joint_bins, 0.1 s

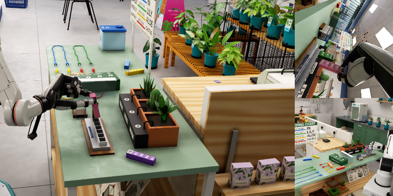R joints 78 51 83 46 119 109, 475 -555 151, 95 -29 -12, 31 93 21, 9, tips 22 44 176, 22 85 178, 10 63 89, -14 60 80, -31 59 72. Torso joints 505. Base. Camera -147 -1754 773, 54 73 -41, 82 -57 7

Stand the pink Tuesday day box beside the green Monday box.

127 129 129 129 127 127 0 128 128 128 128 128 128 128 128 128 128 128 128 128 128 128 128 128 128 128
